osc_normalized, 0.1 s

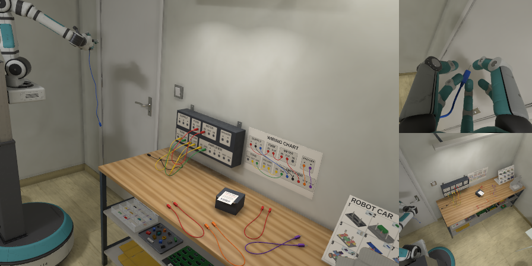R 513 -1 1450, 70 69 -18, 63 -72 -30, 40, tips 0 -36 147, 35 -12 146, 21 30 147, 1 11 144, -8 -10 146. Base. Camera -557 -2087 1688, 68 65 -34, 71 -70 9

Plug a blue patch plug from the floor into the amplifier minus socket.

[0.003, -0.001, 0.001, 0.007, 0.000, 0.001, 0.69, 0.000, 0.000, 0.000, 0.000, 0.000, 0.000, 0.000, 0.000, 0.000, 0.000, 0.000, 0.000, 0.000, 0.000, 0.000, 0.000, 0.000, 0.000]
